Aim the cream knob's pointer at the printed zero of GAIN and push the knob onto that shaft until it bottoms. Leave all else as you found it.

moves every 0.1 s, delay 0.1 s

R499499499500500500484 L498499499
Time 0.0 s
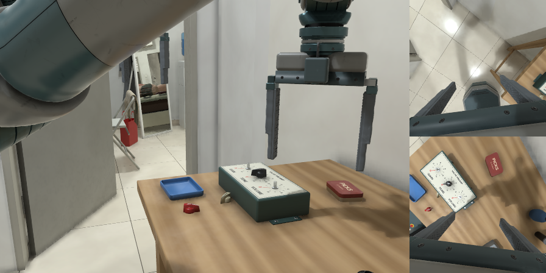C514 R545548383500600500589500455128e519471302 L456525504500600500589500455128e372470492

R493500504500503500500
R485502511500507500466
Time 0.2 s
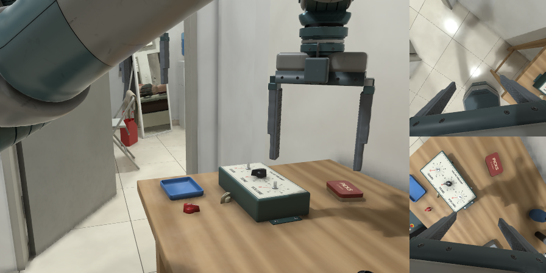C514 R545548383500600500589500454112e519471302 L456525504500600500589500455128e372470492

R473505521500512500500 L499499500
R464507529500516500475
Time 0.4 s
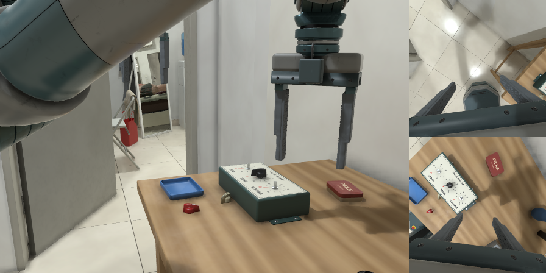C514 R543549385500600500587500451086e519471303 L456525504500600500589500455128e372470492

R457510534500519500500
R454511536501521500475
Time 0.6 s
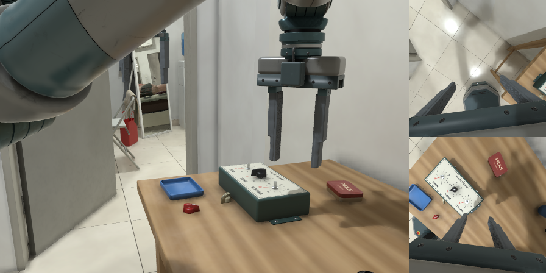C514 R537550390500600499582500443061e520469306 L456525504500600500589500455128e372470492

R452513537501522500500e501472544
R452515537501522500495e499470549
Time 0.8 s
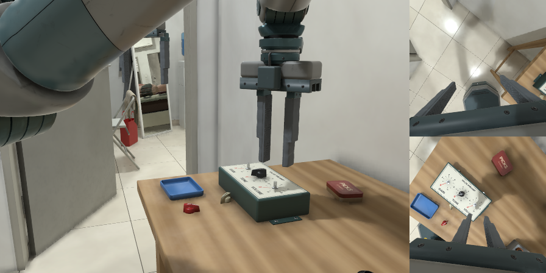C514 R530552395501600499575499434036e520465312 L456525504500600500589500455128e372470492

R453518536501522501500e498470554
R454522536501522501500e498474558
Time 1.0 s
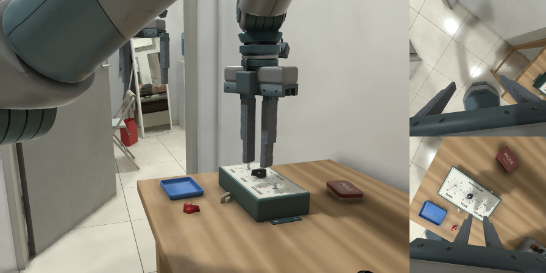C514 R522555401501600499566499425030e520460320 L456525504500600500589500455128e372470492

R461524530501519501500
R471525522501514501500
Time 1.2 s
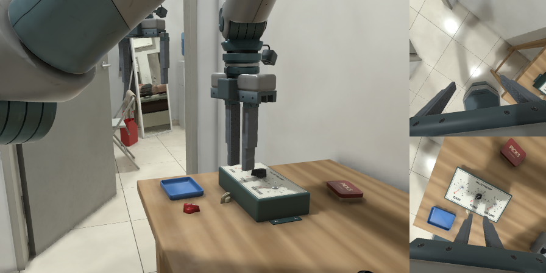C514 R516558407501600499557499418030e519455329 L456525504500600500589500455128e372470492

R482519513
hold
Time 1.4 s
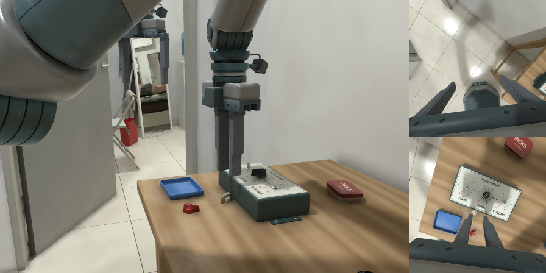C514 R511563410501600499550499414030e519452337 L456525505500600500589500455128e372470492

R495504502
R497501501501501500500
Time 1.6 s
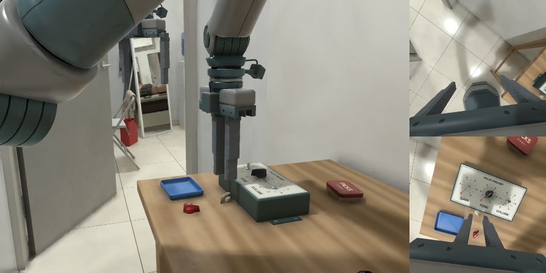C514 R510564411500600499549499413030e519452340 L456525504500600500589500455128e372470492

R498500500
hold
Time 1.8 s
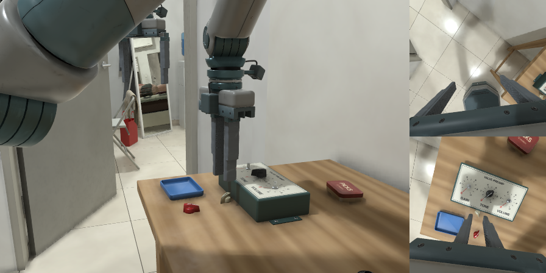C514 R510565412500600500549500413030e519452340 L456525504500600500589500455128e372470492

hold
R499503500
R499509500500499500500
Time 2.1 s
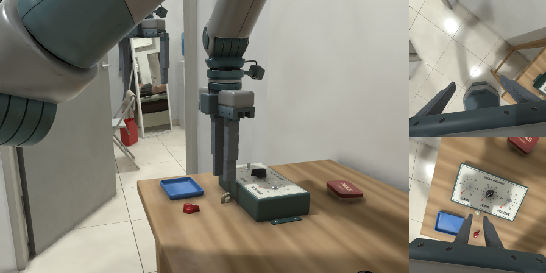C514 R510565412500600500548500412030e519452340 L456525504500600500589500455128e372470492

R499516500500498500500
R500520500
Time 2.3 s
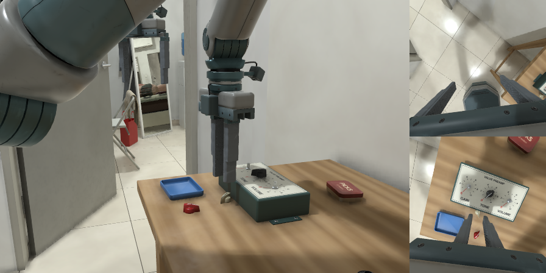C514 R510566412500600500548500413030e520452341 L456525504500600500589500455128e372470492

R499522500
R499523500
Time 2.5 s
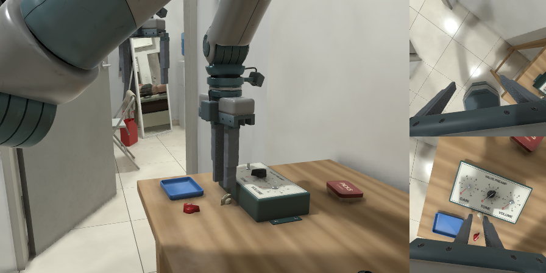C514 R510569412500600500550500413030e521453343 L456525504500600500589500455128e372470492

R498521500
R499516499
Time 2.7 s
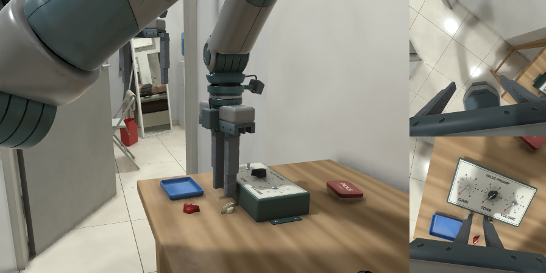C514 R510573412500600500550500413030e522455345 L456525504500600500589500455128e372470492

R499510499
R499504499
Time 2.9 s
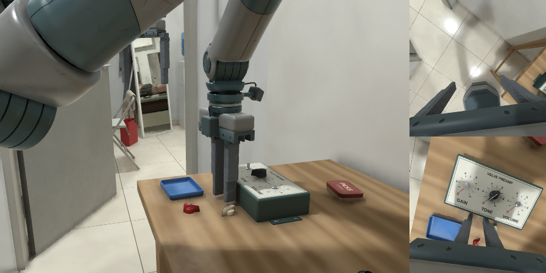C514 R510576412500600500550500413030e523456347 L456525504500600500589500455128e372470492

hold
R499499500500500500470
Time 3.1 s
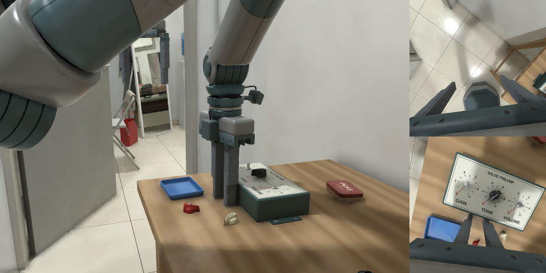C514 R510577412500600500550500413030e523456347 L456525504500600500589500455128e372470492

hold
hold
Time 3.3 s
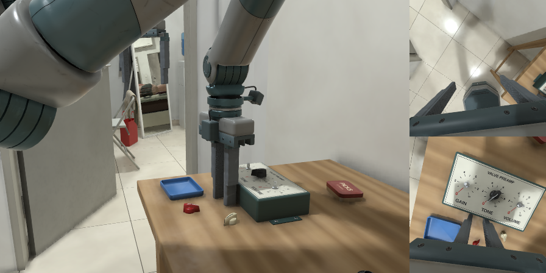C514 R510578412500600500550500413019e523456347 L456525504500600500589500455128e372470492

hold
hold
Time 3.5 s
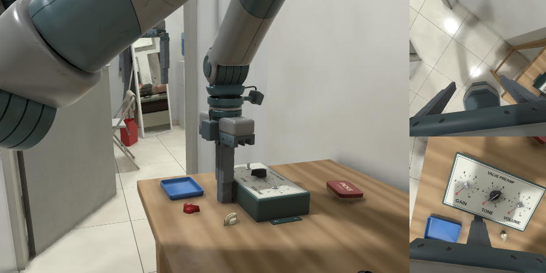C514 R510577412500600500550500413000e524456347 L456525504500600500589500455128e372470492

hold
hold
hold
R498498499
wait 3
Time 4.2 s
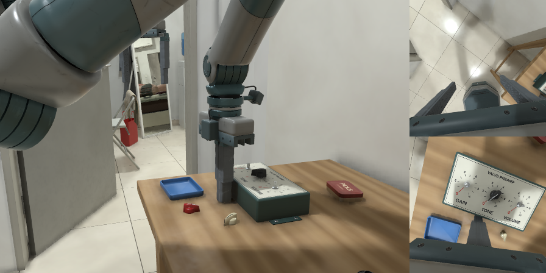C514 R510577412500600500550500413000e523456347 L456525504500600500589500455128e372470492

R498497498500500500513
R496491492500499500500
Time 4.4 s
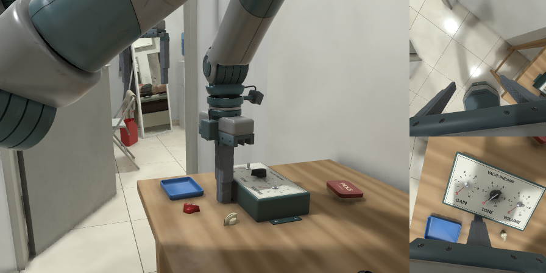C514 R510577412500600500550500413000e523456347 L456525504500600500589500455128e372470492

R494484484500497500520
R495479472500493499500
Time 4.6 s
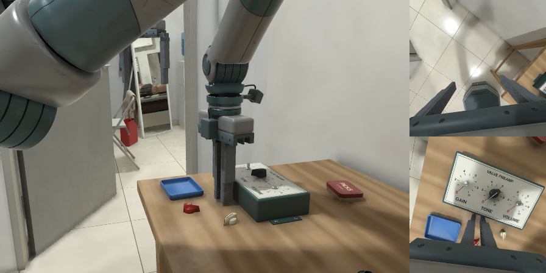C514 R509576411500600500550500414027e523456346 L456525505500600500589500455128e372470492

R499477462500489499512
R503480454500486500500
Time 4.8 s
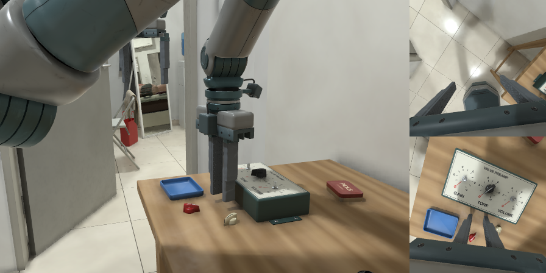C514 R509573406500600500554500416043e522455340 L456525504500600500589500455128e372470492

R506485452500485500500
R506492459500487500500
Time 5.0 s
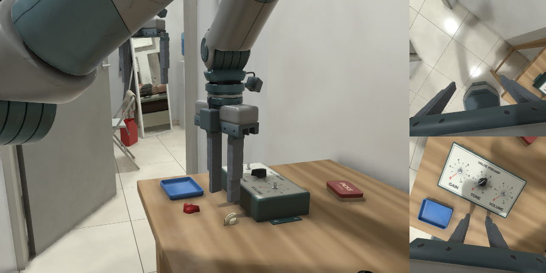C514 R510569399500600501560500420044e521456330 L456525504500600500589500455128e372470492

R505497468499489500500
R503499481
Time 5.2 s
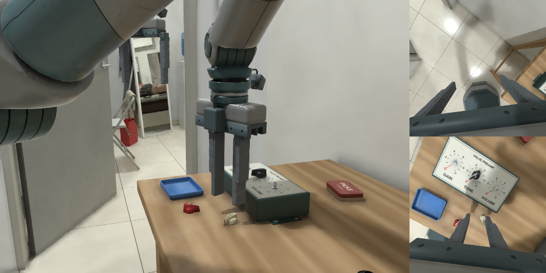C514 R511568392500600501566501425044e520459319 L456525504500600500589500455128e372470492

hold
hold
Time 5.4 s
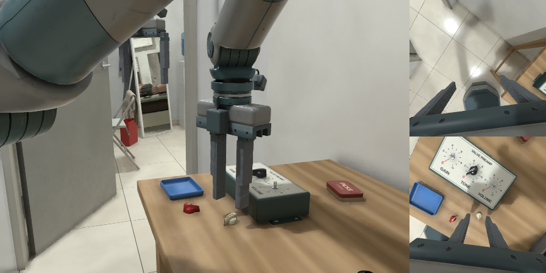C514 R511568389500600501569501427044e519461314 L456525504500600500589500455128e372470492

hold
R499499498
hold
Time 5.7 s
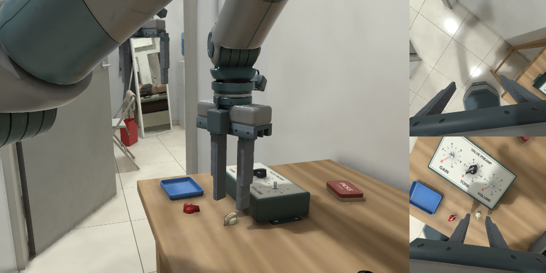C514 R512569389500600500569500428044e519461314 L456525505500600500589500455128e372471492

R499499499
R499500499
R500505499500499500500
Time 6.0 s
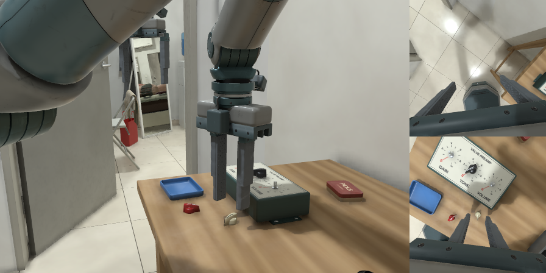C514 R511569389500600500569500428044e519461314 L456525504500600500589500455128e373470492

R500512499
R500518499
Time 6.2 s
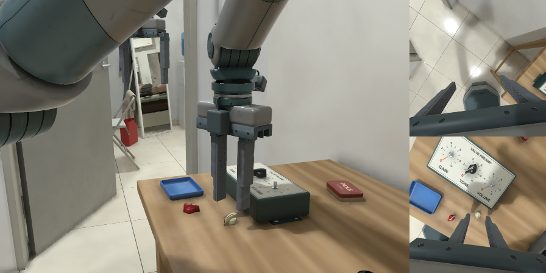C514 R512569389500600500569500428044e519461314 L456525504500600500589500455128e373470492

R499521499500499500500
R499519499
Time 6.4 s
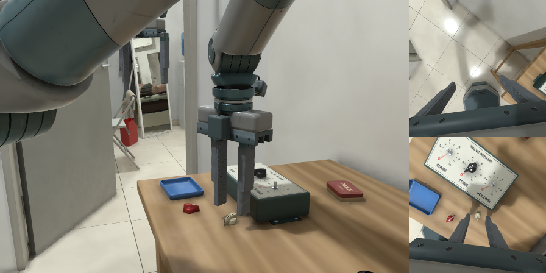C514 R512572388500600500570500428044e520463315 L456525504500600500589500455128e372470492

R499514499
hold
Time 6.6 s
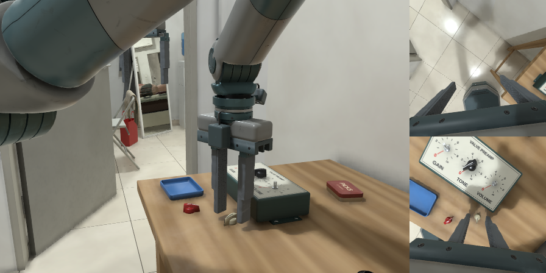C514 R512575388500600500570500429044e522465316 L456525504500600500589500455128e372470492

R499503500
hold
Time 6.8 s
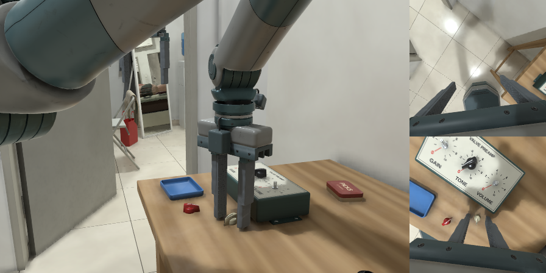C514 R512577388500600500570500429044e523466317 L456525504500600500589500455128e372470492

R499499500500500500460
R499499500500500500460
